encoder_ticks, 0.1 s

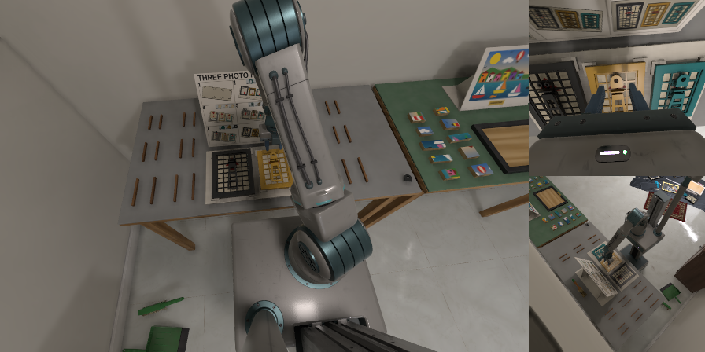R joints -24 43 -20 118 34 24 -24, 493 52 81, 0 -1 -100, 2 -100 1, 43. Torso joints 615. Base. Head -6 62. Camera -13 144 797, 47 -5 -88, -10 -99 0
1776,2537,1817,3396,2435,2321,1777,43,615,0,0,2048,1981,2754

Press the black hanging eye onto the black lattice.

1774,2537,1816,3395,2435,2322,1779,43,615,0,0,2048,1980,2754
